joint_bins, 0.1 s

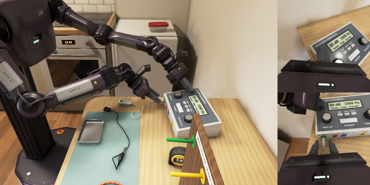R joints 39 17 -43 83 -27 -53 -123, 680 -17 46, 71 23 -67, 31 -95 1, 34. L joints 63 1 -37 34 -28 -31 -140, 826 29 84, 72 -29 -63, -38 -92 0, 0. Torso joints 664. Camera 754 -767 581, -17 81 -56, 98 21 0

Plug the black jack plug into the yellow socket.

124 133 138 135 114 130 130 78 128 128 128 128 128 128 128 1 128
